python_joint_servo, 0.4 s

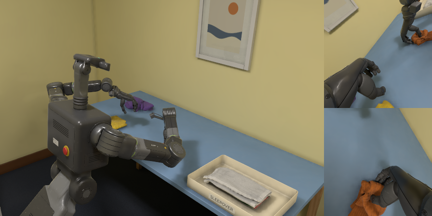R joints 70 17 -58 81 -127 90 -158, 550 -46 804, -29 -16 -95, 82 47 -33, 44, tips 15 17 124, 21 76 126, 4 76 126, -12 76 121, -27 79 109. L joints 85 71 -73 111 82 -50 9, 524 270 923, 15 -9 -98, -83 52 -18, 44, tips 15 -17 124, 21 -76 125, 4 -76 125, -13 -76 122, -28 -79 110. Torso joints 209. Base. Camera -576 -1152 1721, 64 66 -40, 73 -69 3
right.servo_j([1.219, 0.292, -1.012, 1.421, -2.221, 1.569, -2.758])
right.gripper.move(0.044)
right.move_thumb(0.015, 0.017, 0.124)
right.move_index(0.021, 0.076, 0.126)
right.move_middle(0.004, 0.076, 0.126)
right.move_ring(-0.012, 0.076, 0.121)
right.move_little(-0.027, 0.079, 0.109)
left.servo_j([1.490, 1.245, -1.277, 1.935, 1.430, -0.869, 0.153])
left.gripper.move(0.044)
left.move_thumb(0.015, -0.017, 0.124)
left.move_index(0.021, -0.076, 0.125)
left.move_middle(0.004, -0.076, 0.125)
left.move_ring(-0.013, -0.076, 0.122)
left.move_little(-0.028, -0.079, 0.110)
torso.move(0.209)
base.move(0.000, 0.000, 0.000)

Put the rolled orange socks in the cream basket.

right.servo_j([1.217, 0.294, -1.014, 1.423, -2.222, 1.569, -2.758])
right.gripper.move(0.031)
right.move_thumb(0.015, 0.023, 0.124)
right.move_index(0.021, 0.069, 0.126)
right.move_middle(0.004, 0.069, 0.126)
right.move_ring(-0.012, 0.071, 0.121)
right.move_little(-0.027, 0.073, 0.109)
left.move_index(0.021, -0.076, 0.126)
left.move_ring(-0.013, -0.076, 0.121)
left.move_little(-0.028, -0.079, 0.109)
